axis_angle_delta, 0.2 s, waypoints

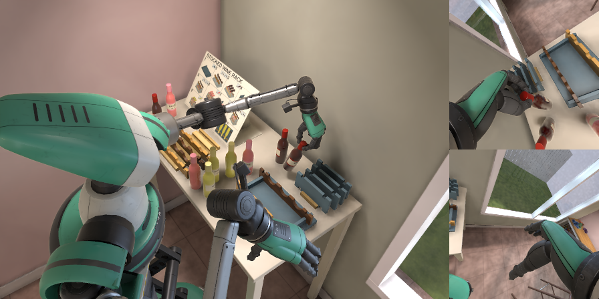R 397 -153 437, 0 0 -100, 100 0 0, 96, tips 15 -12 123, 21 106 124, 4 106 125, -13 107 122, -28 104 102. L 552 421 217, -20 22 -96, -65 70 30, 14, tips 19 -35 124, 24 -65 125, 4 -63 123, -10 -40 66, -22 -39 59. Base. Camera 288 -511 1093, -1 71 -70, 100 3 1

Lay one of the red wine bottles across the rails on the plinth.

right position: -0.1 0.0 0.0; thumb: 0.0 0.0 0.0
left position: -1.8 -3.9 0.6; rotation: 0.51 0.37 -0.78 19.7; gripper: 0.0; thumb: 0.1 -2.9 -1.3; index: -0.2 1.5 -0.5; middle: 0.0 1.3 -0.7; ring: 0.0 0.0 0.0; little: 0.0 0.0 0.0
base: 0.0 0.0 0.0
